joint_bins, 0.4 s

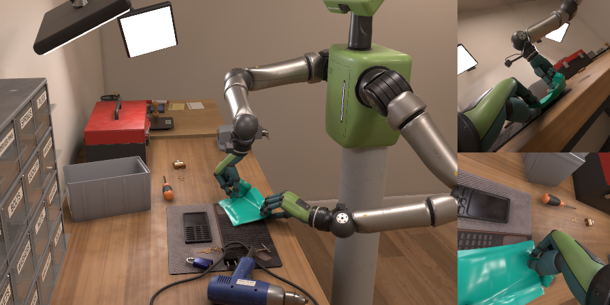R joints 84 -2 -100 84 -110 91 -58, 467 112 39, -29 14 -95, 78 -54 -32, 0, tips 15 39 125, 17 54 126, 6 43 74, -10 41 66, -21 39 60. L joints -36 38 3 118 -24 26 55, 387 227 26, 68 -50 -54, -44 32 -84, 2, tips 15 -37 126, 22 -53 126, 4 -55 126, -13 -56 122, -28 -55 109. Camera 739 1571 706, -16 -93 -34, -98 17 0

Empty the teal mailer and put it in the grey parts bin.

128 128 128 128 128 128 128 0 128 132 128 128 125 127 128 128 128 128 128 128 128 128 128 128 127 128 127 128 130 127 0 128 125 127 128 128 128 128 132 128 128 133 128 127 131 128
